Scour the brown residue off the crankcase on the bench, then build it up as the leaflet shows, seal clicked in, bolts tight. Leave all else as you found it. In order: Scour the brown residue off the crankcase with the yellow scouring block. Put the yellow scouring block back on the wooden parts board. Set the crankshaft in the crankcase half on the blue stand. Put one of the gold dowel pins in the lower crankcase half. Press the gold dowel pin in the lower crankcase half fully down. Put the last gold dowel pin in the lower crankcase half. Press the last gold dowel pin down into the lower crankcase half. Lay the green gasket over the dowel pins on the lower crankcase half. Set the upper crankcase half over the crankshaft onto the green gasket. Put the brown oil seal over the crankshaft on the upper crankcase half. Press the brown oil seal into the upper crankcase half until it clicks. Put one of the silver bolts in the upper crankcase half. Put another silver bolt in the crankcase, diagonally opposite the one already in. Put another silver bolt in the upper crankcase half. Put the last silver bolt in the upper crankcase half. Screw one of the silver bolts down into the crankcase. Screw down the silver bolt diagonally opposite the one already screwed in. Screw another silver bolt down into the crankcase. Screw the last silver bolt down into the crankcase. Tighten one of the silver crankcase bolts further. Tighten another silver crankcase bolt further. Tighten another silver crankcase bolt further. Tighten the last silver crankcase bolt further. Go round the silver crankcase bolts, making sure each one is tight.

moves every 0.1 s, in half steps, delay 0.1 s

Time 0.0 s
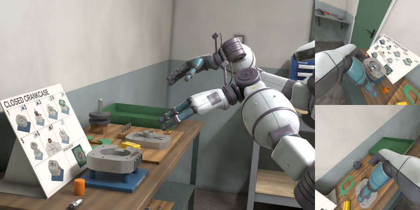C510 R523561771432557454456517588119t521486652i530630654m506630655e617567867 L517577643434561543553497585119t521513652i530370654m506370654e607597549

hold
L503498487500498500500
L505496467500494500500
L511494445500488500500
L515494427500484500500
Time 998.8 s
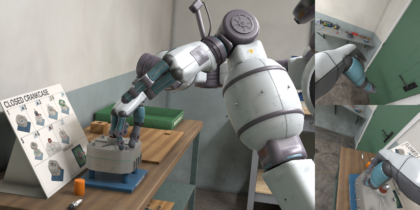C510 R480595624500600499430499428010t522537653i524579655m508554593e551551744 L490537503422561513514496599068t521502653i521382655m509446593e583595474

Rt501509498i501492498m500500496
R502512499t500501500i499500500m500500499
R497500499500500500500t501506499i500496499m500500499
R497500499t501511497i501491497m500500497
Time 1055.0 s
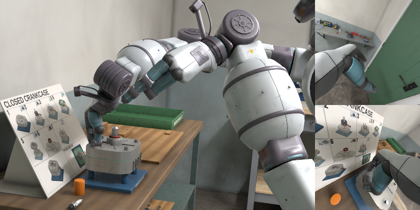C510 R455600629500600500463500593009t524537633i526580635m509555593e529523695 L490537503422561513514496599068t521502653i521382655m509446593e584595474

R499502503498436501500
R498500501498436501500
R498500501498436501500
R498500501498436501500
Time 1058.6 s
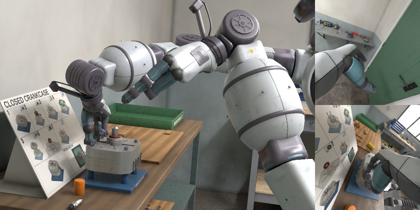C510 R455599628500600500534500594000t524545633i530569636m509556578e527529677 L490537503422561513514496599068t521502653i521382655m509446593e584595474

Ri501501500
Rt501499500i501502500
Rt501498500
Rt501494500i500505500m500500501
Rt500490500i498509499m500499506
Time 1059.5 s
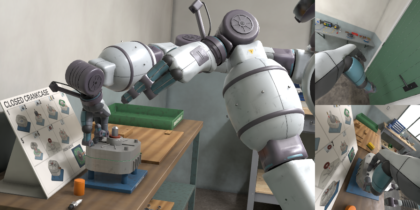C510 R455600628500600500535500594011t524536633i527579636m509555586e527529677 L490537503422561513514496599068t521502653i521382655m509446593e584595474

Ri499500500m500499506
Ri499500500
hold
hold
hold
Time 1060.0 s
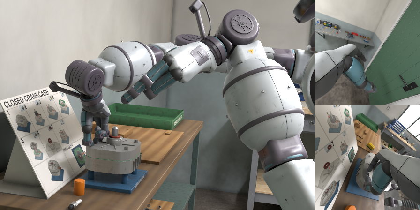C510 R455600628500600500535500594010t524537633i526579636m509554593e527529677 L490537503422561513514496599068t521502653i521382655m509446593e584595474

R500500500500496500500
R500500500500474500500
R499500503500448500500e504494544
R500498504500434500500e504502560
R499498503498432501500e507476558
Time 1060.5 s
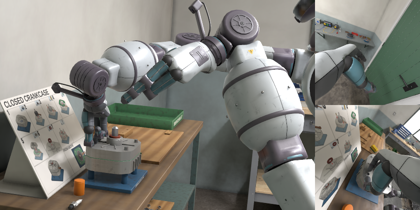C510 R455600628501600500518500598010t524537633i526579636m509554593e527528681 L490537503422561513514496599068t521502653i521382655m509446593e584595474

R499500503498432501500e511454556
R497496502499432503500e513444552
R501506502500432500500
R498500501498434501500e515488567
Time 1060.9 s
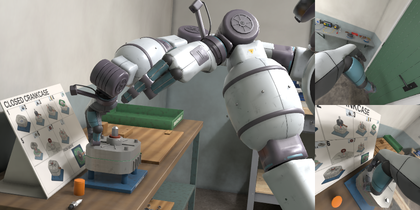C510 R455600629500600500470500595010t524537633i526579635m509554593e529521692 L490537503422561513514496599068t521502653i521382655m509446593e584596475

R497500504498434501500
R497500504498432501500
R497498502498432501500
R499502503497432499500e522496568
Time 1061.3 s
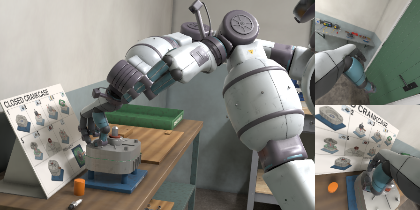C510 R454599629500600501429500571010t524537633i526579635m509554593e532518705 L490537503422561513514496599068t521502653i521382655m509446593e584596474

R498500501497434499500
R497500502496434500500e525498566
R497502502496432500500
R497500502497436502500t499502500i500498500
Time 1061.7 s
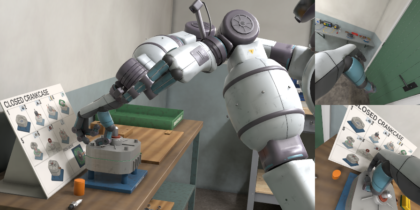C510 R454600629501600501405500530010t524537633i526579635m509554593e537518718 L490537503422561513514496599068t521502653i521382655m509446593e584596474

R498500501498460501500t500505500i501495500
Ri501495500
R499502498497500499500t500504500i501495500
Rt500503500i501495500
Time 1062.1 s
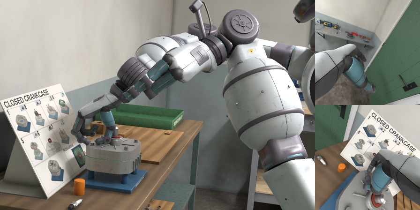C510 R454600629500600501400500500004t524541633i527575636m509554593e540519725 L490537503422561513514496599068t521502653i521382655m509446593e584595474

Ri500495500e500496500
R499500503500508500500t500503500i500495500
R501500502500532500500t500500499i500500499
R503500501500560500500t500504497i501495497m500500499e481492453
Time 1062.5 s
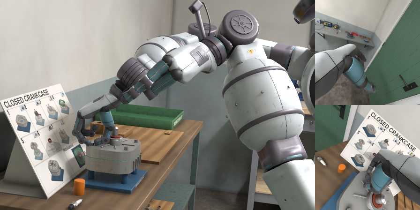C510 R454600629500600500400500503000t524543634i527570636m509554593e539519725 L490537503422561513514496599068t521502653i521382655m509446593e583596474

R503502498500574500500t501509495i502490494m500499496
R503500498502578499500t502514493i503485492e473494426
R503504498502578499500m500500496
R503504498503578498500t503514493i502485492m500500496
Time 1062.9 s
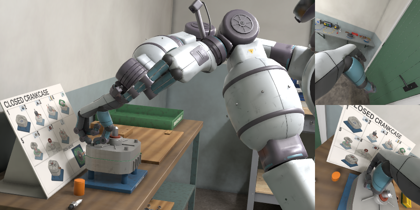C510 R454599629500600498412501547000t523544632i528569635m509554590e535518715 L490537503422561513514496599068t521502653i521382655m509446593e584595474

R503504496503578498500m500500496e475514418
R502504495502578499500t504514493m500500496
R502504495502578499500m500500496
R502504495502578499500e482526423
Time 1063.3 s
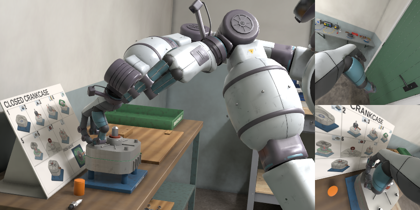C510 R455599629500600499449501586000t523545632i532568635m509554585e531521700 L490537503422561513513496599068t521502653i521382655m509446593e584595474

R499504494502578499500t505515493m500500496
R499504494502578499500
R500504496501578497500e491534430
R500506496501574497500m500502498e493514430
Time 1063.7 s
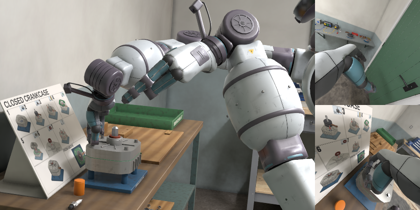C510 R455599629499600499493501600000t522545633i533568635m509554581e528527687 L490537503422561513513496599068t521502653i521382655m509446593e584595474

R498506497502548499500
R499504498502520499500
Rt508515492
hold
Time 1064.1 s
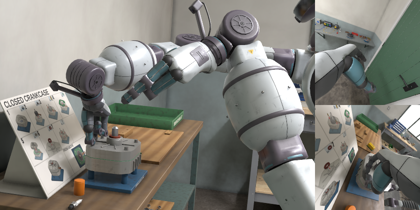C510 R455599628500600500534500594000t521545633i533568635m509556579e527528678 L490537503422561513514496599068t521502653i521382655m509446593e584595474

hold
R500500500
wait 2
Rt508515491i498486490
Rt505510495i497490493
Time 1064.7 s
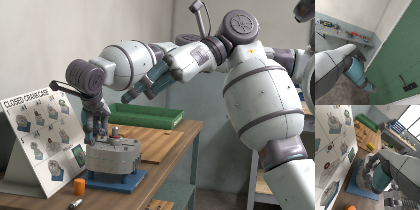C510 R455599628500600500534500594000t522545633i533568636m509556579e527528677 L490537503422561513514496599068t521502653i521382655m509446593e584595474

Rt501502499i501498499
Rt499500500i504499500
Rt498499500i503500500
Ri501501500
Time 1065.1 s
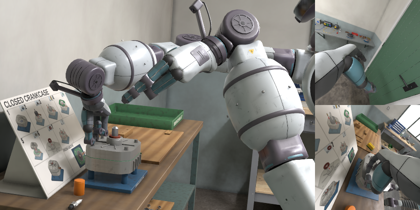C510 R455599628500600500534500594000t523544633i532568636m509556579e527528677 L490537503422561513514496599068t521502653i521382655m509446593e584595474

Rt499498500i501502500
Rt501496500i500506500m500499504
R500500500t501493500i498509500m500500507
Ri496509500m500500507
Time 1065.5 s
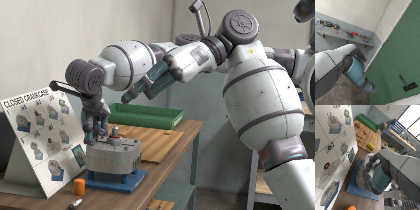C510 R455599628500600500534500594002t523541633i532572636m509555581e527528677 L490537503422561513514496599068t521502653i521382655m509446593e584595474

Rt501497500i496505500m500500508
Ri497502500m500499506
Ri498500499m500499506
Ri498500500
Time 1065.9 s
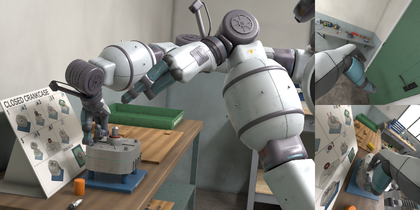C510 R455599628500600500534500594010t524537633i528579636m509555590e527529677 L490537503422561513514496599068t521502653i521382655m509446593e584595474

hold
hold
R500502500
R502504499500496500500
R500504500500474500500
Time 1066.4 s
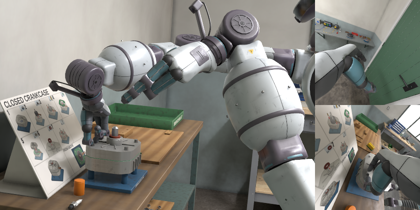C510 R455599628500600500534500594010t524537633i526579636m509554592e527529677 L490537503422561513514496599068t521502653i521382655m509446593e584595474

R499502503500450500500e503494542
R500498504500434500500e505496559
R501498502498432501500e506476556
R498498501498432501500e512448555
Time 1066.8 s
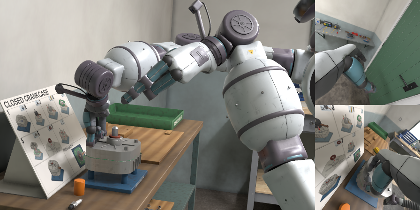C510 R455600629501600500506500600010t524537633i526579636m509554592e527528684 L490537503422561513514496599068t521502653i521382655m509446593e584596474

R499502503498432501500
R499500503498432501500
R499500503498432501500
R497498504498434501500
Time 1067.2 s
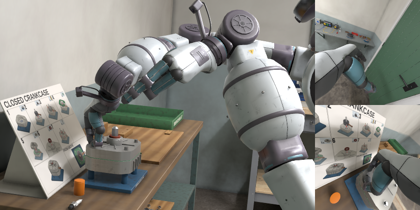C510 R455600629500600500459500591010t524537633i526579636m509554592e530520695 L490537503422561513514496599068t521502653i521382655m509446593e584596474

R497498502498434501500
R497500502498432501500
R498502501498432501500
R498500501498432501500e525498569
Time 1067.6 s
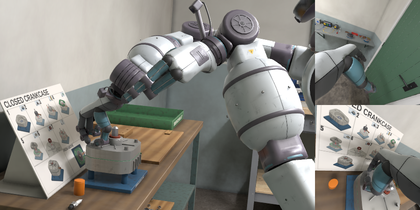C510 R454600629500600501421500562010t524537633i526579636m509554592e533518708 L490537503422561513514496599068t521502653i521382655m509446593e584596474

R498500501497432499500
R497500502496432500500e525500562
R497502502496438500500t500502500i500498500
R497500502497460502500t500505500i500495500
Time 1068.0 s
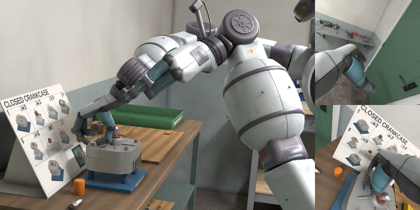C510 R454600629500600501402500518010t524537633i526579636m509554592e538518721 L490537503422561513514496599068t521502653i521382655m509446593e584596475

Ri501495500
R499502498497500499500i501495500
Rt500502500i501495500
Rt500502500i500495500
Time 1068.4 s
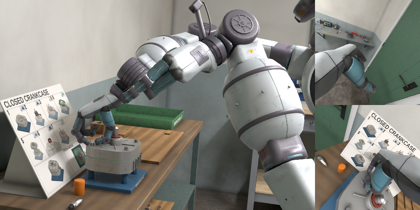C510 R454600629500600500400500501003t524541633i527574636m509554592e540519725 L490537503422561513514496599068t521502653i521382655m509446593e584595474

R499500503500508500500t500503500i500495500
R501500502500532500500t500504500i500500499
R503502501502560499500t501502499i501497498e479492450
R503502498502574499500t501507496i502491495m500500497
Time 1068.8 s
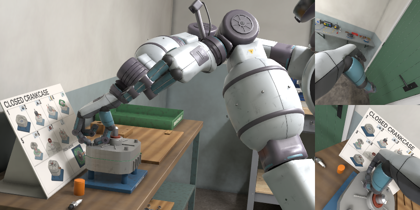C510 R454600629500600499400500510000t524543634i527571636m509554592e539519724 L490537503422561513514496599068t521502653i521382655m509446593e584595474

R501500497502578499500t502512493i503485492m500499496e472500429
R503502496502578499500t502513493i503486492
R503502498502578499500t502514493i502485492m500500496e473506419
R502502495502578499500m500500496
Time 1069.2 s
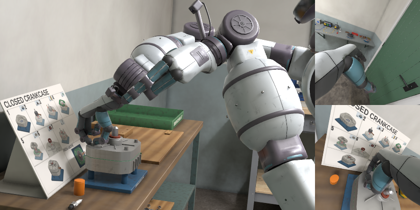C510 R454600630500600499419501559000t524545632i531569635m509554589e534519711 L490537503422561513514496599068t521502653i521382655m509446593e583596474

R502502495503578498500t503515493m500500496
R503504496503578498500m500500496e481528424
R503504496502578499500e482524423
R503504496502578499500t507514492i496486491m500500496
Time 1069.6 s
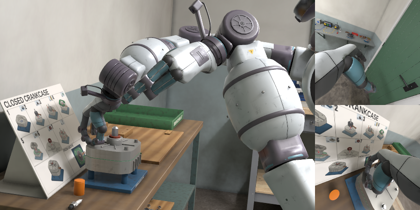C510 R455599629500600499461501592000t520545633i534567636m509554584e530522696 L490537503422561513513496599068t521502653i521382655m509446593e584595474

R503504498502578499500
R504504500501578497500e491534434
R508504498501572497500t505513494i498487491m500501498e495510437
R509504500502548499500e497500458
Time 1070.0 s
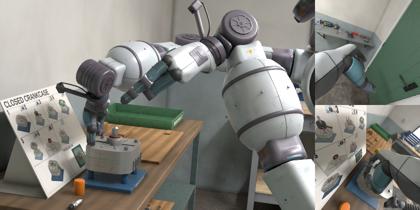C510 R454599628500600499514501599000t522546632i532567636m509554580e527529682 L490537503422561513513496599068t521502653i521382655m509446593e584595474

Re499496482
hold
R516500496
R516500496
